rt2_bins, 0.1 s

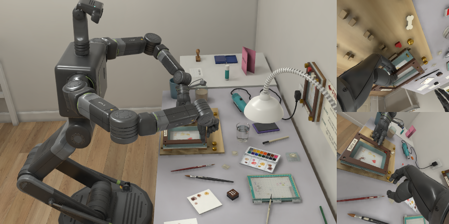R 540 -226 135, 0 0 -100, 29 96 0, 27, tips 14 26 124, 24 68 126, 6 68 125, -10 40 66, -22 39 59. L 470 11 71, -1 -99 -14, -5 -14 99, 1, tips 15 -39 124, 22 -56 125, 6 -55 125, -10 -43 56, -22 -41 51. Base. Camera 478 -1597 1117, -5 85 -53, 100 3 -5

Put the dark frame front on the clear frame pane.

0 128 128 128 128 128 128 182 128 128 128 128 128 128 128 128 128 128 128 128 128 128 128 128 128 128 128 128 128 255 128 128 128 128 128 128 128 128 128 128 128 128 128 128 128 128 128 128
